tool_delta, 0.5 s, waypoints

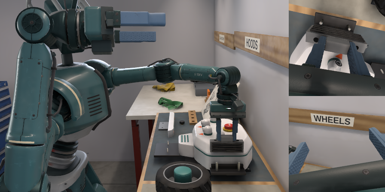R 17 6 529, 99 7 9, 11 -25 -96, 110. L 255 381 881, -2 100 -2, -99 -2 14, 39. Base. Camera 550, -2 24 97, 100 7 0

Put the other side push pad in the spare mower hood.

R500500500 L506496533500503499461 B500500500
